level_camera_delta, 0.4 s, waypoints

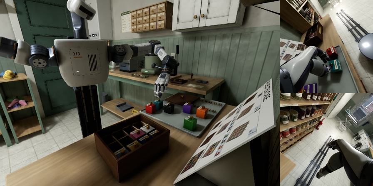R -495 21 319, 0 100 0, -57 0 -82, 96, tips 15 -12 123, 21 106 124, 4 106 125, -13 107 122, -28 104 102. L 118 278 771, 0 100 0, 53 0 85, 17, tips 15 -31 124, 24 -63 126, 7 -63 125, -10 -40 66, -21 -38 59. Base. Camera 376, 0 32 95, 100 1 0

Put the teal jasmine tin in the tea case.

R500500500 L500503501500500500501t500500500i499500500m500500500r500501500l500500500 B500500500
